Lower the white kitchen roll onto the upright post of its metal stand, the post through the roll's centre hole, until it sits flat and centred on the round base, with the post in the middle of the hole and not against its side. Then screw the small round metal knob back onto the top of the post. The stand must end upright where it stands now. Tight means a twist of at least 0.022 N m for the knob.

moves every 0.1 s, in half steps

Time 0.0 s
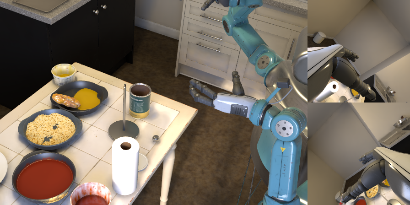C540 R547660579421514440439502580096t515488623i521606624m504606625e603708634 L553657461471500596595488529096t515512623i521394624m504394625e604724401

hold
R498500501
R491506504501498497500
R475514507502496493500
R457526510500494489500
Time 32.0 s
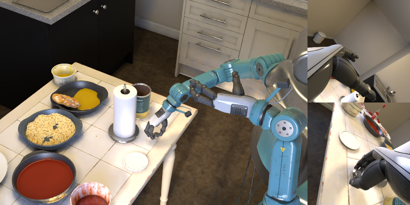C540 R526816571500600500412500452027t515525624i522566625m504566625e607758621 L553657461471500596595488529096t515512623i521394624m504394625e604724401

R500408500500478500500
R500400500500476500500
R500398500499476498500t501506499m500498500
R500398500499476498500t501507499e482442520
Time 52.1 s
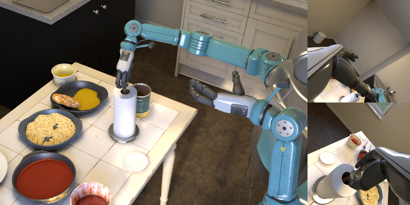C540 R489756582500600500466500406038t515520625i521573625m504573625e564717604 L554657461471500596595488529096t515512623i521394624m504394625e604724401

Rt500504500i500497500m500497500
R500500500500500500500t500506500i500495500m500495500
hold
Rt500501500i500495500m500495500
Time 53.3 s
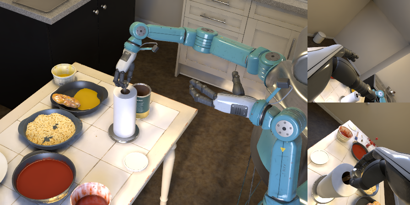C540 R489756582500600501443501418027t515524625i522567625m504566625e570717612 L553657461471500596595488529096t515512623i521394624m504394625e604724401

R500500500498590501500
R500502500499594503500
R500500500500596500500
R500500500498598501500
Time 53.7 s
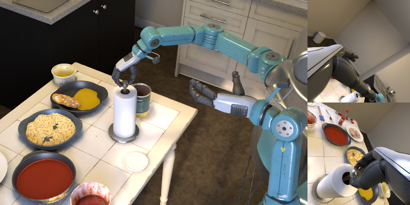C540 R489756582501600501402501481027t515525624i522567625m505566626e577716619 L554657461471500596595488529096t515512623i521394624m504394625e604724401

R498502501498600501500
R499502503500604500500
R499500503500606500500e453496451
R500500500500606500500
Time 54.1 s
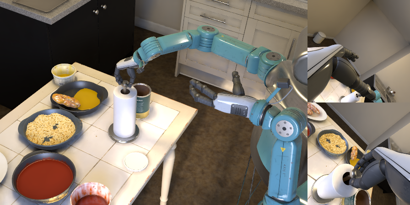C540 R489756582500600499416501554027t515524625i522567625m505566626e571716613 L553658461471500596595488529096t515512623i521394624m504394625e604724401

R501500502500606500500
R501500502502604499500
R501500502502604499500
R500502500502592499500
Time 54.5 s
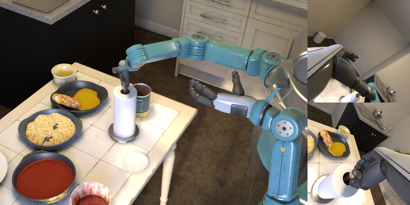C540 R489756582500600499477501597027t515524625i522566625m505566626e559717596 L553657461471500596595488529096t515512623i521394624m504394625e604724401

R502502499502554499500e479492446
hold
hold
R501500502
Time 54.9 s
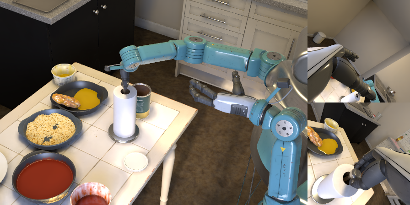C540 R489756582500600500493500600027t515524625i522566625m505566626e556715589 L554657461471500596595488529096t515512623i521394624m504394625e604724401

R500500500500500500500t500503500i500499500
R501500502500502500500t500501500
R503500501500504500500t500499500i500501500m500501500
R503500501500504500500t500499500i500502500m500502500
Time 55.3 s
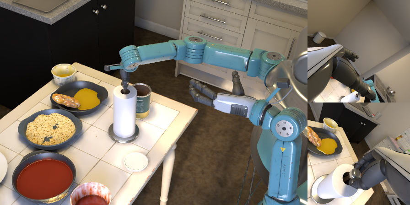C540 R490756582500600500494500600028t515523625i522567625m505566626e556715589 L553657461471500596595488529096t515512623i521394624m504394625e604724401

R503500501500504500500t500498500i500503500m500503500
Rt500497500i500503500m500504500
R500500500500490500500t500496500i500505500m500507500
R498500501500450500500t500497500m500505500
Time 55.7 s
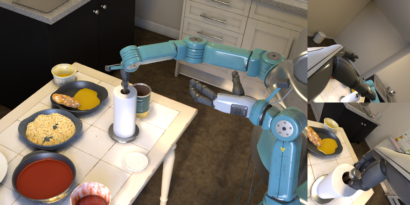C540 R490756582500600500488500599037t515519625i522571625m505572626e557716589 L553658461471500596595488529096t515512623i521394624m504394625e604724401

R499500503500412500500t500500499
R501500502500396500500i499501500
R500500500498392501500e556496590
R497500499498392501500
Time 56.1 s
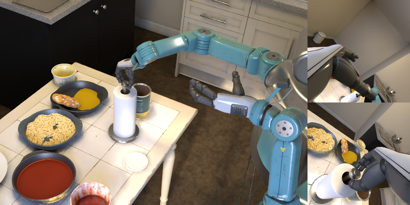C540 R490756583500600500423500564038t515520624i521573625m505573626e566716608 L553658461471500596595488529096t515512623i521394624m504394625e604724401

R497498499498392501500
R497500499497392499500
R497500499498394501500
R497498499498398501500
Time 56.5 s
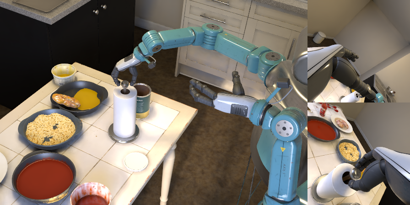C540 R489756582501600501400501491038t515520624i521573625m505573626e576716619 L554657461471500596595488529096t515512623i521394624m504394625e604724401

R498498501498402501500
R497498499498404501500
R497500497498404501500
R497500497498408501500e453498451
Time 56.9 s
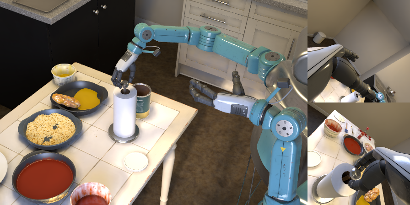C540 R489756582501600500430500428038t515520624i521573625m505573626e574718616 L554657461471500596595488529096t515512623i521394624m504394625e604724401

R497500499500414500500
R499498498501426502500
R501500497500456500500
hold
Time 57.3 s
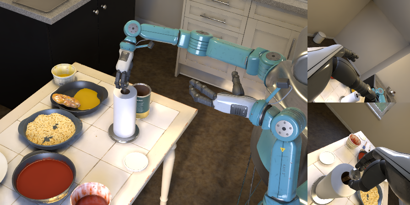C540 R489756582500600499466499406038t515520624i521573625m505573626e564716603 L553658461471500596595488529096t515512623i521394624m504394625e604724401

hold
hold
Rt500503500i500496500m500495499
Rt500504500i500495500m500494499
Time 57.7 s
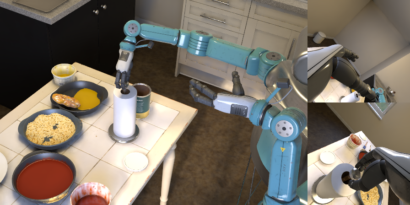C540 R489756582500600500466500406036t515521624i521572625m505571625e563716603 L553658461471500596595488529096t515512623i521394624m504394625e604724401

R500500500
Rt500503500i500495500m500495500
Rt500503500i500495500m500496500
Ri500495500m500496500
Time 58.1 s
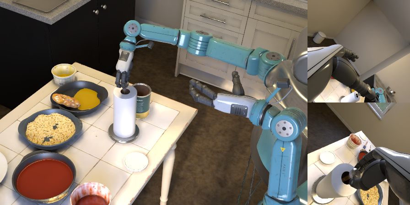C540 R489756582500600500466500406027t515524624i521567626m505565625e563716603 L553657461471500596595488529096t515512623i521394624m504394625e604724401

Rt500498500i500501500m500496500
Rm500496500
Rt500501500i500497499m500501500
Rt500504500i500495499m500501500
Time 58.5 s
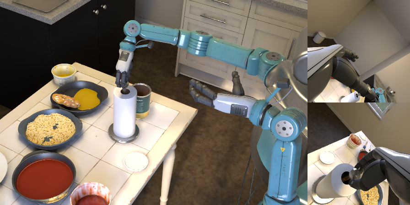C540 R489756582500600500466500406028t515523624i521567625m505564625e563716603 L553658461471500596595488529096t515512623i521394624m504394625e604724401

R501500502500510500500t500504500
R501502502500540500500
R501502502501568502500
R501500504501582502500
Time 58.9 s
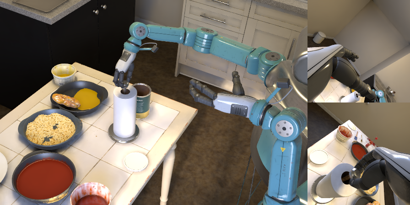C540 R489756582500600501436501423026t515524624i521566625m505564625e569717612 L554657461471500596595488529096t515512623i521394624m504394625e604724401

R501502504500590500500
R501502502498596501500
R503502501498596501500e521488520
R503502501498596501500
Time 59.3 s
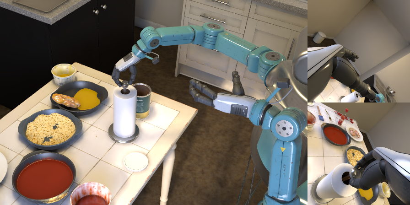C540 R489756582501600500402501482026t515524624i521567626m505565625e577716619 L554657461471500596595488529096t515512623i521394624m504394625e604724401

R503502501500602500500
R503502501500608500500
R503502501500610500500
R503502501502610499500e445496435
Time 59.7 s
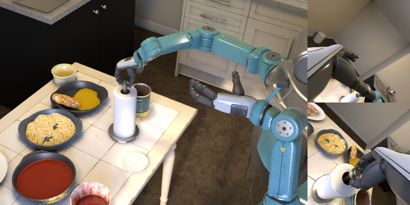C540 R489756583500600499412501548026t515524624i521567626m505565625e571716613 L553658461471500596595488529096t515512623i521394624m504394625e604724401

R502500499502612499500
R502500499502612499500
R503500497502612499500
R503502497501606497500e452490392
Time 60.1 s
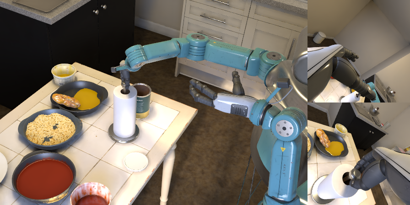C540 R490756583499600499485501599027t513523624i521565625m505565625e559716595 L553657461471500596595488529096t515512623i521394624m504394625e604724401

R503500497501570497500
R503498497502528499500
hold
R500500500
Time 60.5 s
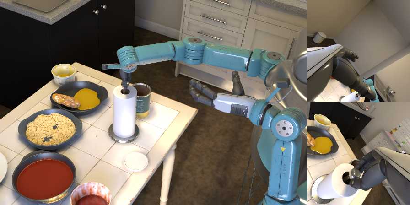C540 R490756582500600500506500600028t513523625i521566626m505565625e555715586 L554657461471500596595488529096t515512623i521394624m504394625e604724401

Rt503504500
Rt503503500i500497500
R500500500500502500500t501501500i500499500
R500498500500504500500t500499500i500501500
R499498498500506500500t500499500m500502500
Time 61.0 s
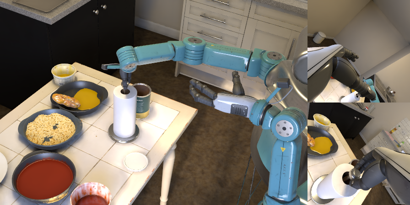C540 R490756582500600500507500600029t514522625i521567626m505565625e555714585 L553657461471500596595488529096t515512623i521394624m504394625e604724401

R500498500500506500500t500498500i500502500m500503500e498492494
Rt500497500i500502500m500504500e497490497
Rt500495500i500506500m500506500
Rt501492500i500510500m500511500
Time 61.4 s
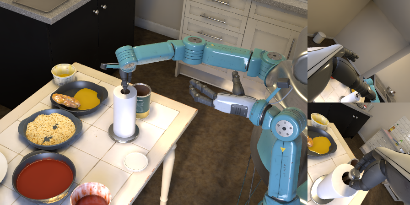C540 R490756582500600500510500599035t513519625i521570626m505569625e555713584 L553657461471500596595488529096t515512623i521394624m504394625e604724401

Rt501495500
Rt501498500
hold
R500494500500496500500t501498500i500502500m500503500
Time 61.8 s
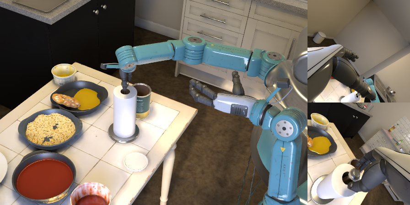C540 R490756582500600500510500599048t514515625i521578626m504578625e555713584 L553657461471500596595488529096t515512623i521394624m504394625e604724401

R500480500500488500500t501494500i500506500m500506500
R500464500500478500500
R500452500500468500500
R504448499500462500500
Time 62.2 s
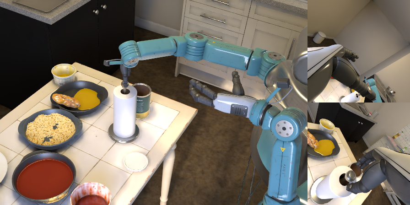C540 R490749582500600500495500600059t515510625i521584626m504583625e556710589 L553657461471500596595488529096t515512623i521394624m504394625e604724401

R510450498500462500500
R521460498500462500500e524478551
R533474496499462498500e530480557
R543486494499462498500e536488561
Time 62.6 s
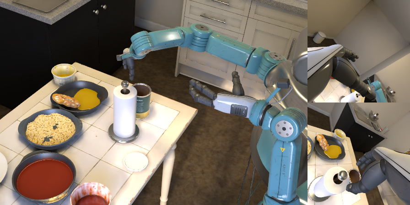C540 R494741582500600500466499594060t515509625i522584626m504584625e561706599 L553658461471500596595488529096t515512623i521394624m504394625e604724401

R547490495500462500500
R549490494499462498500
R548490492499462498500
R547490495499462498500
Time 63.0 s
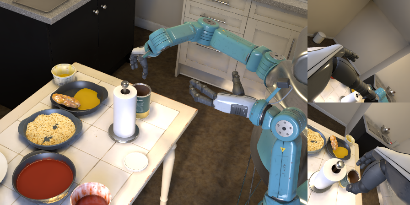C540 R505738580500600501441499581060t515509625i521584626m504584625e569706611 L553657461471500596595488529096t515512623i521394624m504394625e604724401

R547490495499462498500
R543492494497466499500
R535494495497474499500
R522496496500482500500
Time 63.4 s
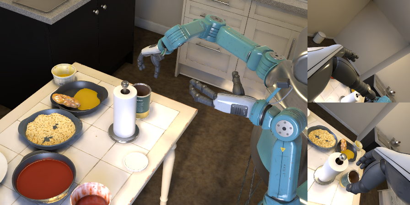C540 R514737579500600500423500564060t515509625i521584626m504584625e577707619 L554657461471500596595488529096t515512623i521394624m504394625e604724401

R508498499
hold
hold
R500500500
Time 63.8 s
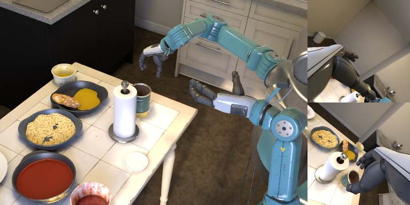C540 R515736579500600500421499561060t515509625i521584626m504584625e578707620 L553658461471500596595488529096t515512623i521394624m504394625e604724401

hold
hold
hold
hold
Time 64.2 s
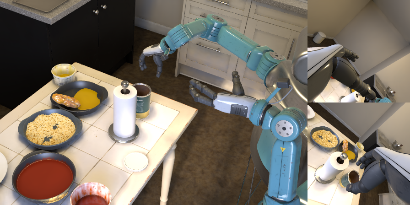C540 R515736579500600500421500561060t515509625i521584626m504584625e578707620 L553657461471500596595488529096t515512623i521394624m504394625e604724401

hold
hold
hold
hold
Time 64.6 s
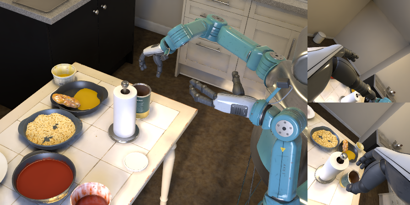C540 R515736579500600500421500561060t515509625i521584626m504584625e578707620 L553657461471500596595488529096t515512623i521394624m504394625e604724401

done
